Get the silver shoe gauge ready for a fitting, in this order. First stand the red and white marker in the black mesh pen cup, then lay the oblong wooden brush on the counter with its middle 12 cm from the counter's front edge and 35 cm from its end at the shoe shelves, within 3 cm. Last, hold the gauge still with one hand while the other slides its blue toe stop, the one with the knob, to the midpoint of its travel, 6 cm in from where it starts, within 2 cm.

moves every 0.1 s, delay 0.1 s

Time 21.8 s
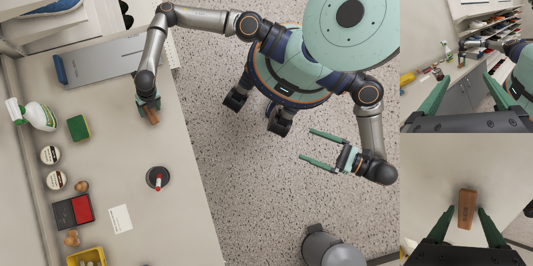C585 R459816301495596471589518542058e478782383 L588753265412525539544514589080e671802246

R500465511502495502500 L469517521501500500500
R500466520505490505500 L463520524502500501485
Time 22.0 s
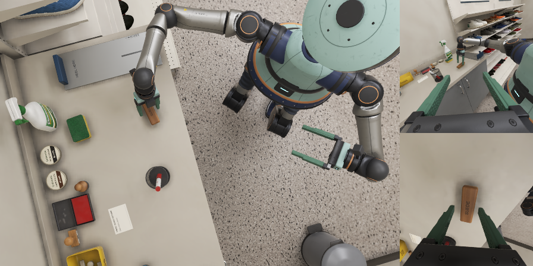C585 R459808302495596471588518543058e478781382 L582756269412526540544514589080e669803246

R500474524506486507500 L460521526502500501500
R500482526506484507497 L459522527502500501474
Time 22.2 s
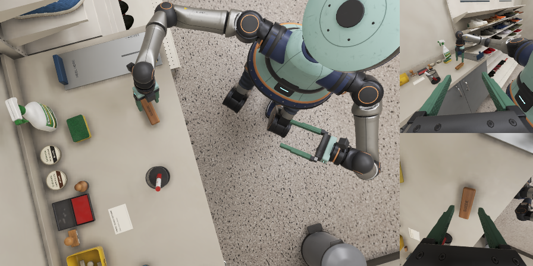C585 R459801306493596474583520552058e478779382 L573761275412524540544512589070e665806246

R500488526506484507500 L460522528502500501500e470514504
R500490527507484507500 L460522527502500501477
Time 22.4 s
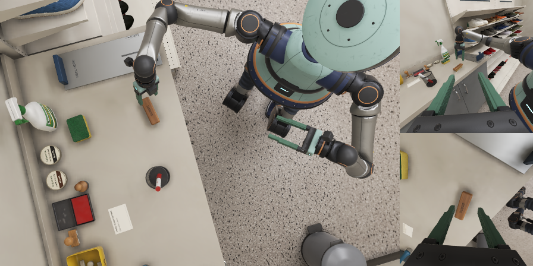C585 R459798312490597477575522562055e478778384 L564766281412524541544511589052e660808246

R500491527507484508500 L459522527503500501500
R499491527507484508500 L459522527503500500478
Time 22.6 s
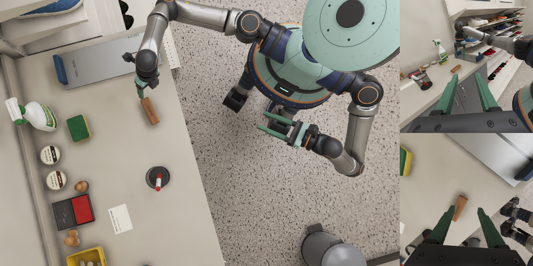C585 R459796318487597481565523572055e479777387 L555771287412522541544510589035e653811247

R500493528507484507500 L459522527502500500500
R500494528506484507497 L459521526502500501481
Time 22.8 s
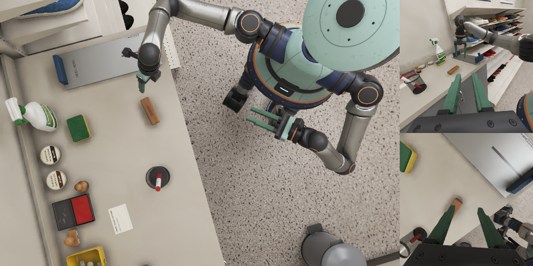C585 R459794326482597485552522583055e481776393 L544777295412521542545508589018e642816250

R500494528506484507500 L459522527503500501500
R500495526506485507500 L461521525
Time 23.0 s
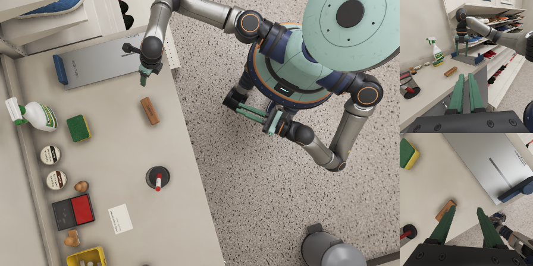C585 R459793331479597486543522588052e482775395 L537780300412520543545507589005e639817252

R500498516504491504500 L476513514501499500500e487498503
R500500506502497501500 L492505504e504482486
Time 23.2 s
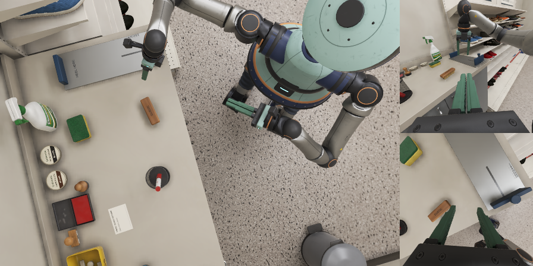C585 R459792336475596488532520593052e484775400 L530784305412519543545506589002e632820256

L499501499e511474479
R500500499 L500500499e511472480
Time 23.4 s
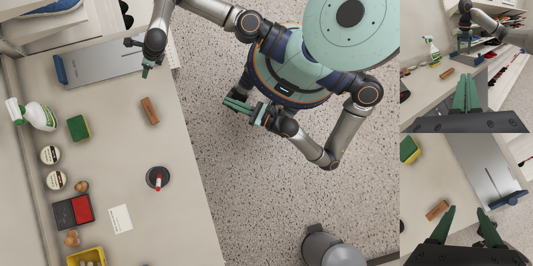C585 R460792336475596489531519593052e484774401 L529785305412519542544506589002e632816253

Le510471483
R500499504501497501500 L494504503501500500495e502479490
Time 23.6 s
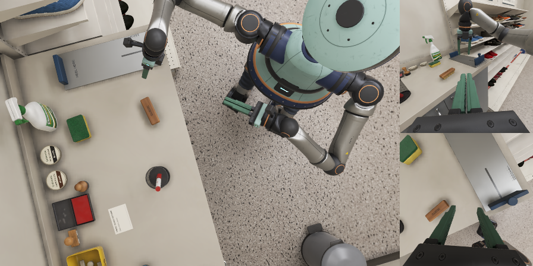C585 R459792336475596489531519593052e484775401 L529785305411519542544506590002e635810249

R500498516503491504500 L477512514e481498504
R500498526505486507500 L463519524502501500500e465513517
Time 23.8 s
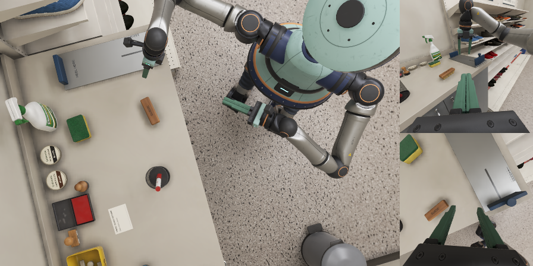C585 R460792339473596489525517595052e485774404 L524787308411519543544506590000e632806248

R499498528506484507500 L459521528503500501500e463519524
R500498528507484507500 L459522527502500501500e464518527
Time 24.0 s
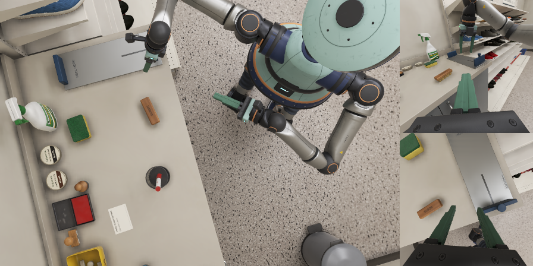C585 R460791344470595490515515598052e487774407 L518791313412518543545504589000e628808250

R500500528507484507500 L459523526502500501500e466516529
R500502529506484507500e528493533 L459523526502500501500e468513530
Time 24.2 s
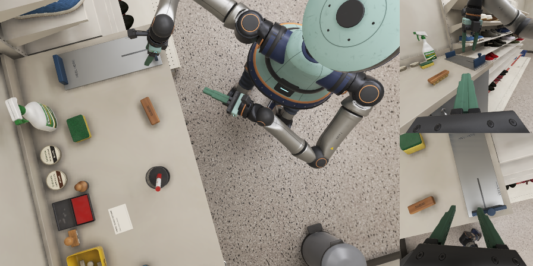C585 R460791350465593491503510599052e491773413 L509796319412517544545503589000e620811256

R500504531506484507500e536489537 L459522526502500501500e469510531
R501507529505486506500e537492533 L459522526502499500500e470506532
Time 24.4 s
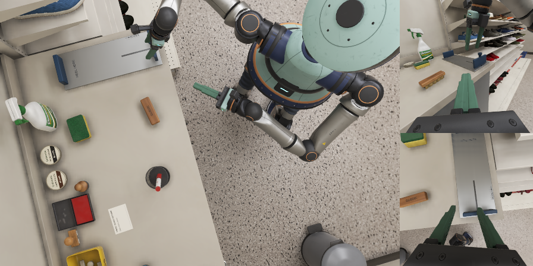C585 R460792357461592491490505599052e497772420 L500801325412515545545502589000e613814262

R501512522503491504500 L460523524502499500500
R500513514502496502500 L464521520
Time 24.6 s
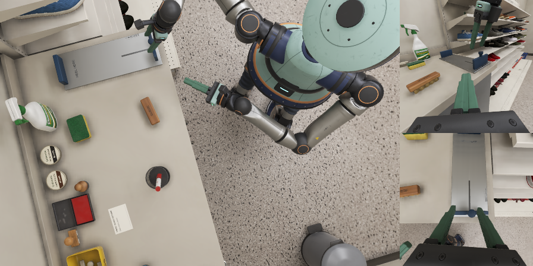C585 R460794363458590490480501598052e505770427 L491805331412515544545501589000e606815269

R500507507 L473517514
L482510509
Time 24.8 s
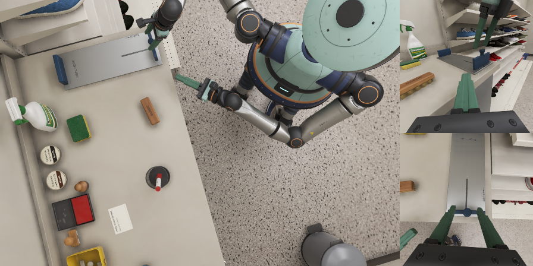C585 R460796365457590491478500598052e510770431 L484810335412514545545500589000e601815275

L492505504
hold
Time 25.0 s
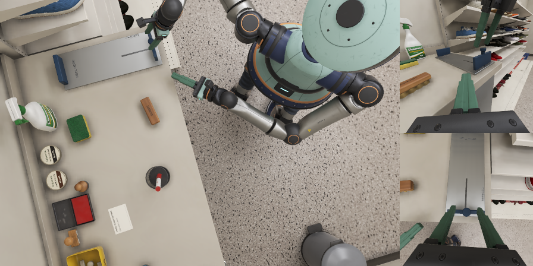C585 R460796365457590491478500598052e511770431 L481812337412514545545500589000e598814278

L500500499
hold
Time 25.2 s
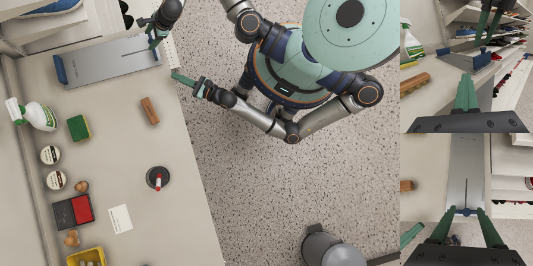C585 R460796365457590491479500598052e511770431 L481812337411514544545500589000e597814279

R500503500
R499509500
R499514500
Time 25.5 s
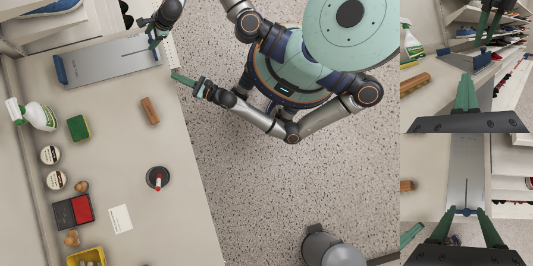C585 R460797365457590491479500598052e511770431 L481812337411514544545500589000e597814279

R500514500
R501511500
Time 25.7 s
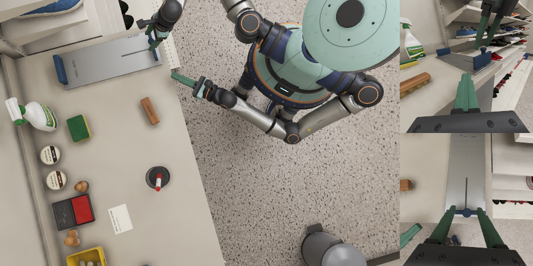C585 R460800365457590491479500598052e512770432 L481812337411514544545500589000e597814279

hold
hold
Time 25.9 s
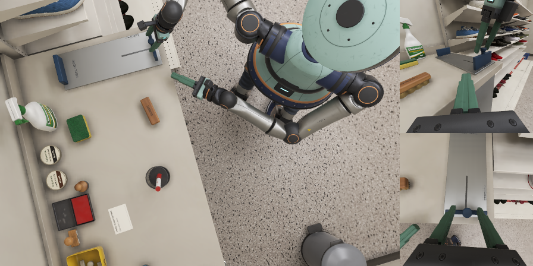C585 R460802365457590491479500598052e513770433 L481812337411514544545500589000e597814279

R500500500500499500460
R500500500500499500460
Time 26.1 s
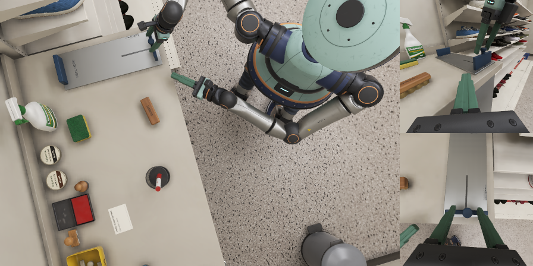C585 R460803365457590491479500598052e513770433 L481812337411514544545500589000e597814279

R500500500500500500460
R500500500500500500461
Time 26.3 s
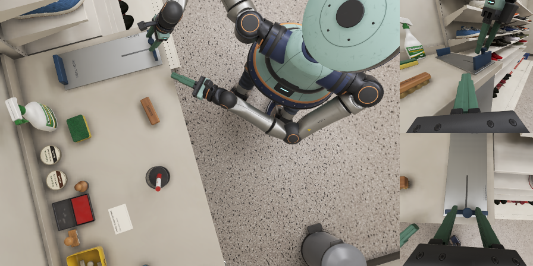C585 R460803365457590491478500598039e513770433 L481812337411514544545500589000e597814279

hold
hold
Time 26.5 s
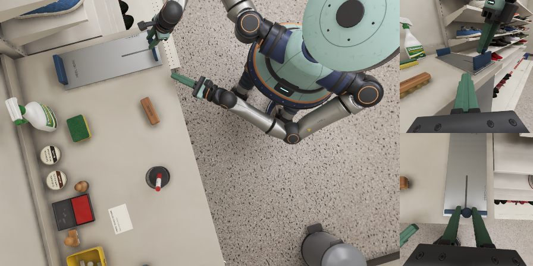C585 R460803365457590491478500598024e513770433 L481812337411514544545500589000e597814279

hold
R504500496
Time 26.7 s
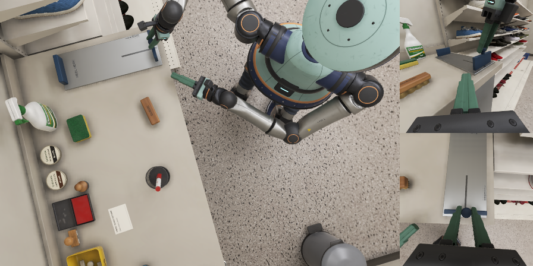C585 R460803365457590491478500598023e513770433 L481812337411514544545500589000e597814279

R509500490
R513500486
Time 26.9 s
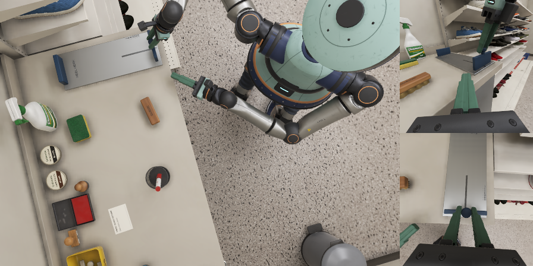C585 R461803364457590491479500598023e512769432 L481812337411514544545500589000e597814279

R514500486
R514500487
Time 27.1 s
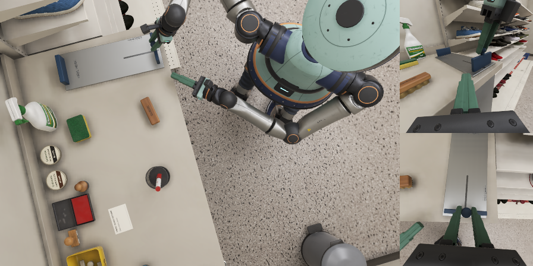C585 R463803362457590491479499598023e511769431 L481812337411514544545500589000e597814279

R514500487
R513500487
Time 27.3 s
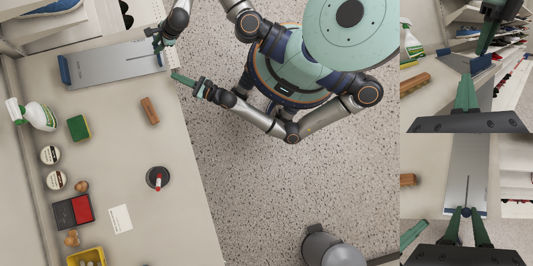C585 R466803359457590491479499598023e509769430 L481812337411514544545500589000e597814279

R511500488499500500500
R508500492
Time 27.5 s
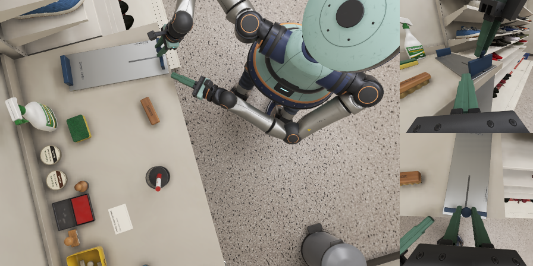C585 R468803357457590491479499598023e507769429 L481812337411514544545500589000e597814279

hold
R501500499
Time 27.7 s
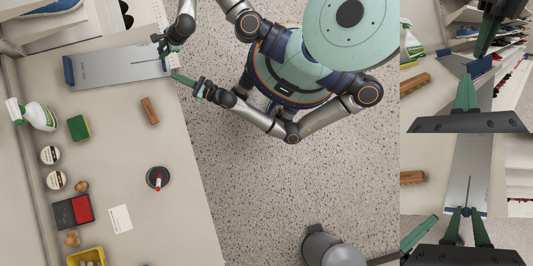C585 R470803355457590491479500598023e505769427 L481812337411514544545500589000e597814279

hold
hold
L498501501
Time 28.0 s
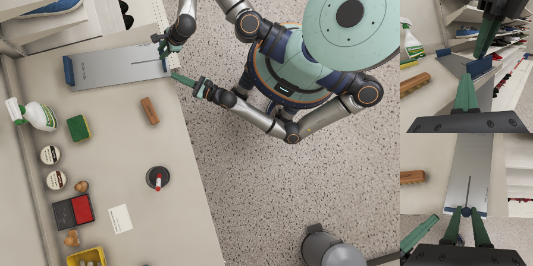C585 R470803355457590491479500598023e505769427 L481812337411514544545500589000e597814279

L497501502e497492498
L495501504
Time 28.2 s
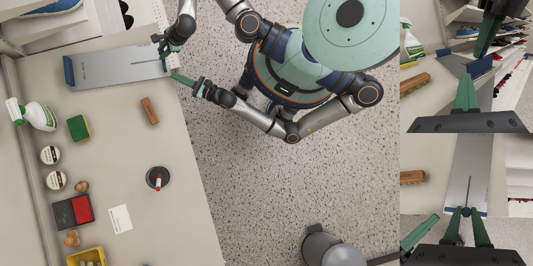C585 R470803355457590491479500598023e505769427 L480812337411514544545500589000e597814279

L496501504e494487497
L498501503e495487495
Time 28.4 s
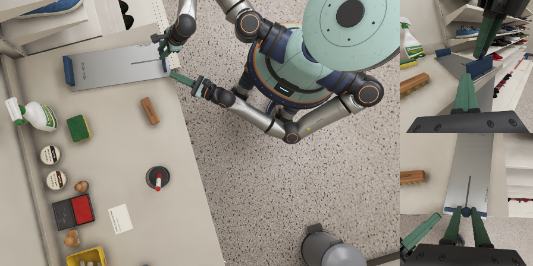C585 R470803354457590491479500598023e505769427 L479812338411514544545500589000e596811279

L498501501
L498501502e496492499
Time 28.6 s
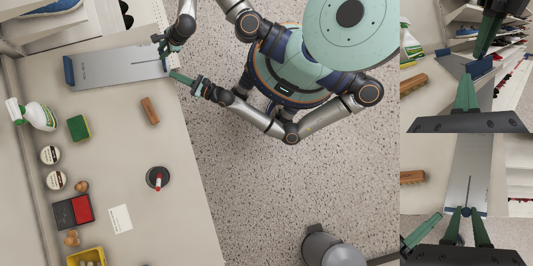C585 R470803354457590491479500598023e505769427 L478813338411514544545500589000e595808278

L497505502
L498510501
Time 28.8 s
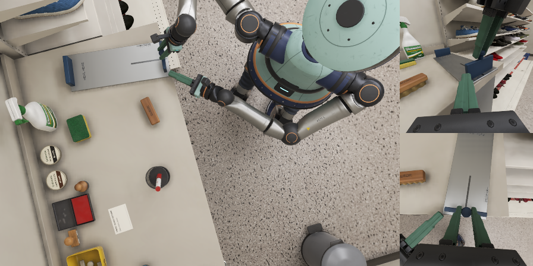C585 R470803354457590491479500598023e505769427 L478813339411514544545501589000e594807278

L499512501
L500511501
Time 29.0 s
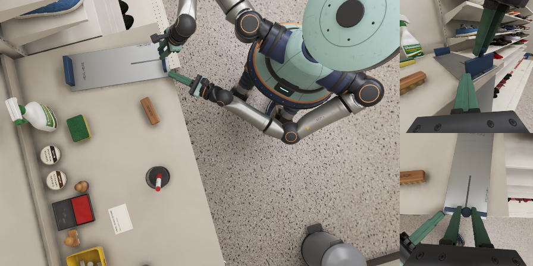C585 R470803354457590491479500598023e505769427 L478815339411514544545500589000e594807278

L500510500
L500508500
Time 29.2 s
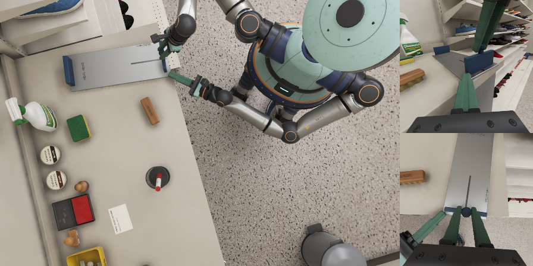C585 R470803354457590491479500598023e505769427 L478817339411513544545500589000e594809279

L500509499500500499500
hold
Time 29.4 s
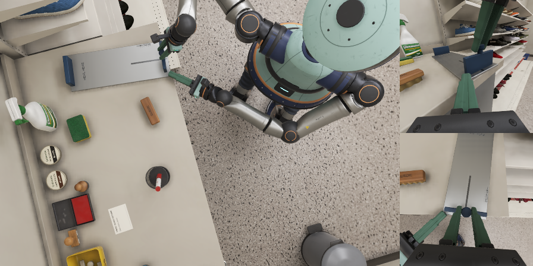C585 R470803354457590491479500598023e505769427 L478817340411512545545500589000e594809280

hold
hold
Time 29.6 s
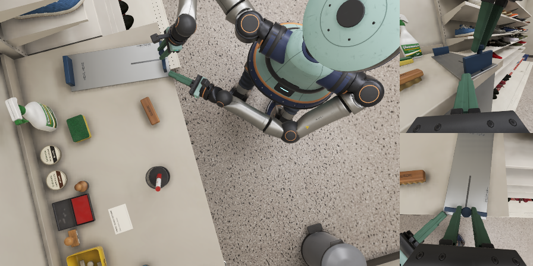C585 R470803354457590491479500598023e505769427 L478817340412512545546500589000e594809280

R493500498e496504497
R486500497
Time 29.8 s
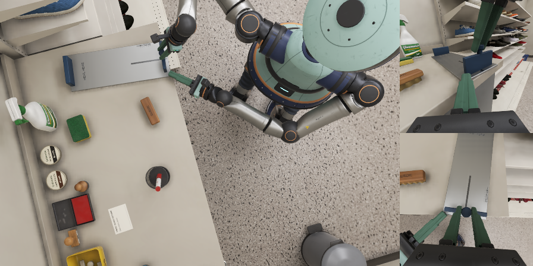C585 R470803354457590491479500598023e505769427 L478817340412512545546500589000e594809280

R480500495 L499508497
R480500495
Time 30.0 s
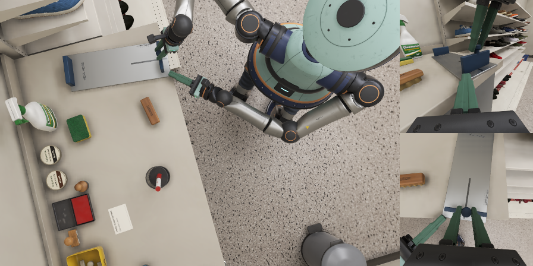C585 R467803354457590491479500598023e504770426 L478817340412511545546500589000e594810280

R480500495
R481501495
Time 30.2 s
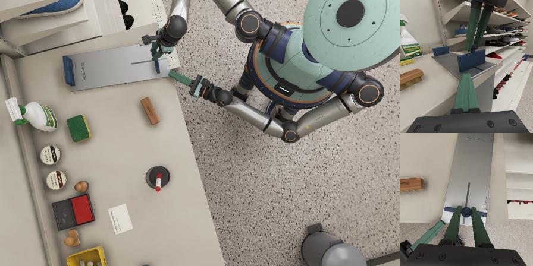C585 R462803353457590491479500598023e503770425 L478817340412512545545500589000e594809280

R484501495 L499507497
R487501496
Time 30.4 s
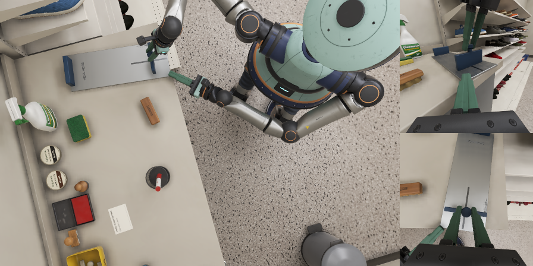C585 R458803353457590491479500598023e501770424 L478817340412512545545500589000e594809280

R492501496
L500507497
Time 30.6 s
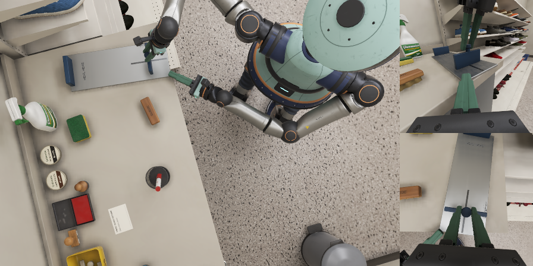C585 R456803352457590491479500598023e500770423 L478817340412512545545500589000e594809280

hold
hold
hold
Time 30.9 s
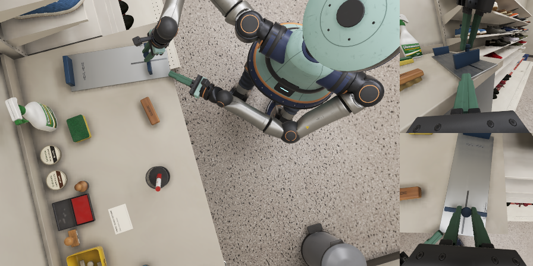C585 R456803352457590491479500598023e500770423 L478817340412512545545500589000e594809280

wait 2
L500506497
L503498495
L509489493499499498523e505494487
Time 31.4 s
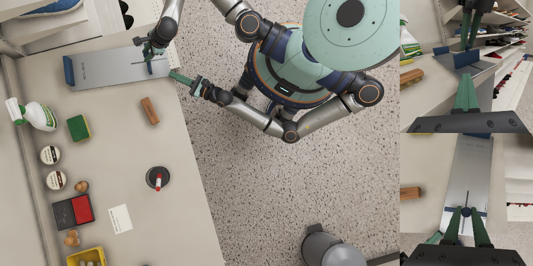C585 R456803352457590491479500598023e500770423 L478817339412513545545500589000e594809279

L520480489e513497478
R500501500 L531479485500500500540
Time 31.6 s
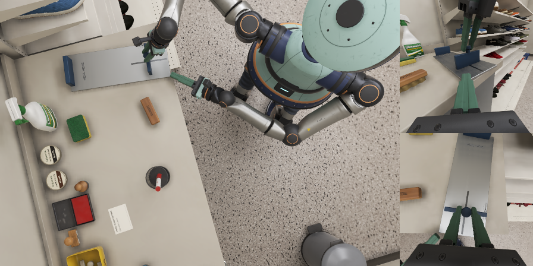C585 R456803352457590491479500598023e500770423 L481814338411514544545500590000e596809277

R499501505 L534482483500501500540
R497501512 L532485485500501500540
